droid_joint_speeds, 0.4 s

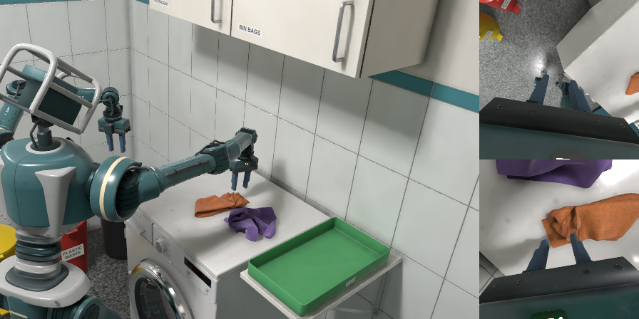R joints 95 35 -113 39 -69 84 -51, 598 -394 917, -6 5 -100, -79 61 8, 42. L joints 109 24 -105 86 -70 81 -120, 498 78 1019, 0 -7 -100, 2 -100 7, 40. Torso joints 379. Base. Camera -937 -855 1854, 85 26 -46, 32 -94 6

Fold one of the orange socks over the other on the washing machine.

[-0.01, -0.03, 0.00, -0.07, -0.02, -0.02, -0.03, 0.61, 0.00, 0.00, 0.00, -0.01, 0.00, 0.00, 0.00, 0.64, 0.000, 0.000, 0.000, 0.000]
